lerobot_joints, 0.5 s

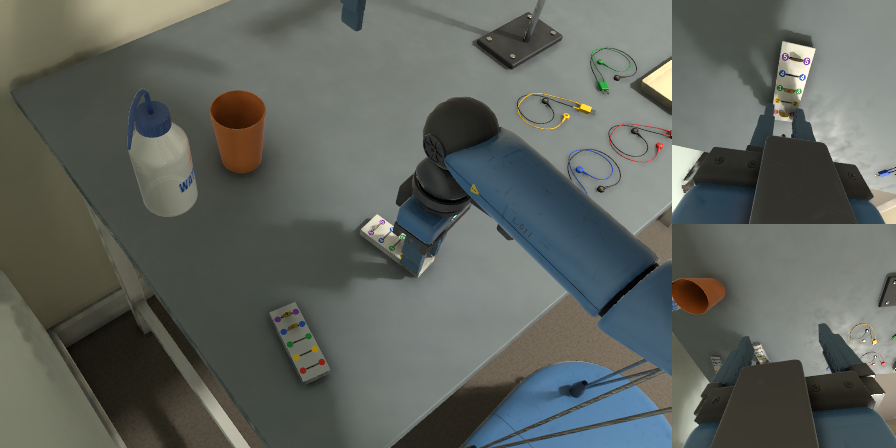R joints -24 54 39 0 -93 24, 657 45 223, 0 0 -100, 0 -100 0, 94. L joints -8 0 89 0 -90 13, 430 169 28, 0 0 -100, 9 -100 0, 28. Torso joints 790. Camera 228 581 707, 37 -43 -82, -69 -72 7
{"right_j1.pos": -24.3, "right_j2.pos": 53.8, "right_j3.pos": 38.8, "right_j4.pos": 0.0, "right_j5.pos": -92.6, "right_j6.pos": 24.3, "right_grip.pos": 100, "left_j1.pos": -7.6, "left_j2.pos": 0.0, "left_j3.pos": 89.5, "left_j4.pos": 0.0, "left_j5.pos": -89.6, "left_j6.pos": 12.9, "left_grip.pos": 30, "t1.pos": 789.8}

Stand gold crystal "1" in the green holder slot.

{"right_j1.pos": -24.3, "right_j2.pos": 53.8, "right_j3.pos": 38.7, "right_j4.pos": 0.0, "right_j5.pos": -92.6, "right_j6.pos": 24.3, "right_grip.pos": 100, "left_j1.pos": -7.6, "left_j2.pos": 0.1, "left_j3.pos": 88.6, "left_j4.pos": 0.0, "left_j5.pos": -88.9, "left_j6.pos": 12.9, "left_grip.pos": 23, "t1.pos": 789.8}
